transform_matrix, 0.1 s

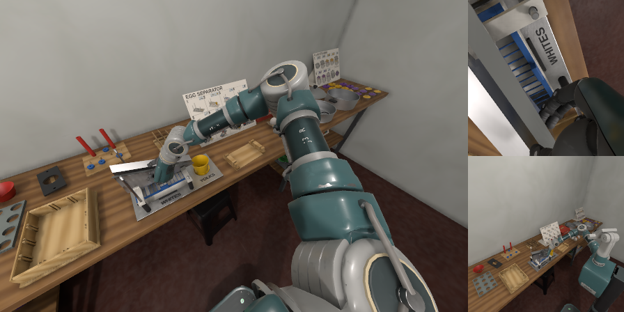R 614 -13 163, 76 55 -35, -50 15 -85, 26, tips 14 27 124, 23 67 125, 7 67 125, -10 40 62, -22 39 56. Base. Head -35 45. Camera 121 -50 626, 58 -40 -71, -57 -82 0
matrix: 0.418 -0.497 0.760 0.614 -0.821 0.151 0.550 -0.013 -0.389 -0.854 -0.345 0.163; gripper: 0.026; thumb: 0.014 0.027 0.124; index: 0.023 0.067 0.125; middle: 0.007 0.067 0.125; ring: -0.010 0.040 0.062; little: -0.022 0.039 0.056
base: 0.000 0.000 0.000
head: -0.611 0.786

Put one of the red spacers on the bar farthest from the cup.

matrix: 0.418 -0.497 0.760 0.614 -0.821 0.151 0.551 -0.013 -0.389 -0.854 -0.345 0.163; thumb: 0.015 0.026 0.124; index: 0.024 0.068 0.125; middle: 0.006 0.067 0.125; ring: -0.010 0.040 0.065; little: -0.020 0.038 0.059
